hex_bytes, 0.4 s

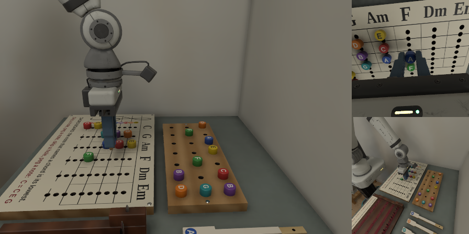R -136 251 501, 0 100 0, 7 0 -100, 21. Camera 305, 1 37 93, 100 -2 0

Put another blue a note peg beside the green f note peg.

73C7DF908800800800E50
